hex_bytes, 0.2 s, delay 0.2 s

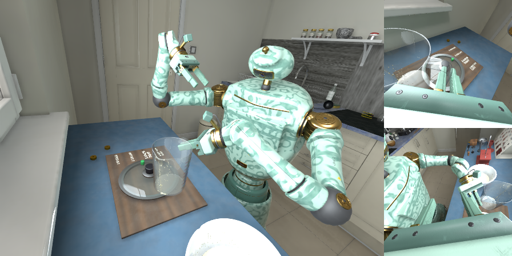R 44 119 666, 66 57 -49, -59 -1 -81, 62. L 6 322 538, -81 50 30, 37 3 93, 10. Base. Camera 526, 5 42 91, 99 -12 0

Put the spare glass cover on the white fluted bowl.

8047FF8038008008007087FE7FE7FC800800800FFF8147B57B5
